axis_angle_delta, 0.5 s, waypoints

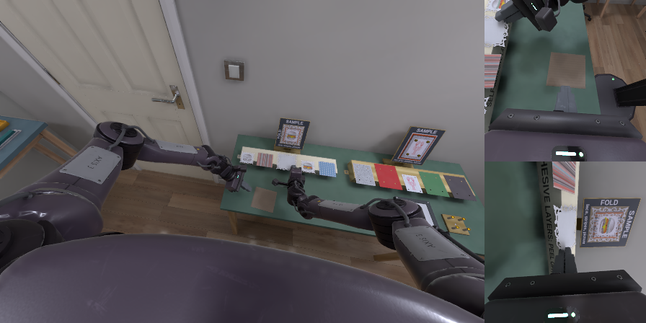R 616 -166 57, 90 -4 -43, 43 8 90, 0. L 461 40 64, -7 -64 -76, -99 11 0, 0. Base. Camera 128 11 827, 53 9 -84, 17 -99 0

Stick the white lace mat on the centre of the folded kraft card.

right position: -1.7 0.2 3.9; rotation: 0.99 -0.16 0.01 1.1; gripper: 0.0
left position: 0.0 0.0 0.0; rotation: 0.18 -0.98 -0.11 0.1
base: 0.1 0.0 0.0
